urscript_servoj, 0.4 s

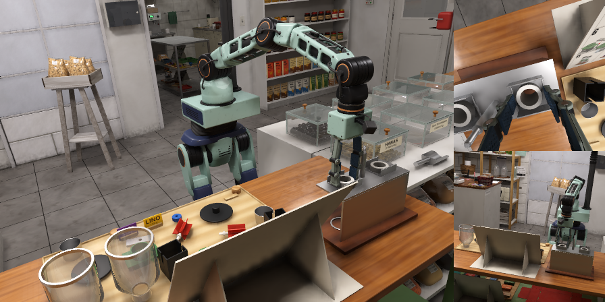R joints -9 64 -22 44 20 75 -6, 707 6 178, -1 -1 -100, -2 -100 1, 57. Torso joints 438. Base. Camera 1284 -668 647, -80 44 -41, 51 86 -8
servoj([-0.1562, 1.1186, -0.3908, 0.7721, 0.3518, 1.3108, -0.1012])
rq_move(150)
set_torso([0.438])
set_base([0.000, 0.000, 0.0000])

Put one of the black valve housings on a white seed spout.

servoj([-0.1217, 1.0169, -0.4180, 0.8543, 0.3523, 1.3310, -0.0331])
rq_move(117)
